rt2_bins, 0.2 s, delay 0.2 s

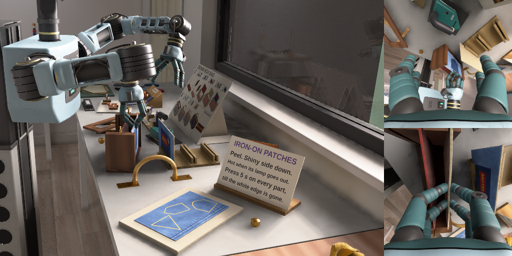R 304 67 136, 10 0 -99, 99 2 10, 0, tips 19 -5 130, 19 8 130, -19 6 130, -19 -6 130. L 401 275 242, -24 -35 -91, 82 -57 0, 112, tips 19 66 131, 19 -66 131, -19 -66 131, -19 66 131. Base. Camera 454 -1376 603, 3 95 -32, 100 -2 3

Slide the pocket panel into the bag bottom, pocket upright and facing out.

0 128 128 128 128 128 128 255 128 128 128 128 128 128 128 128 128 128 128 128 128 128 128 128 128 128 0 128 128 128 128 128 128 128 128 128 128 128 128 128 128 128
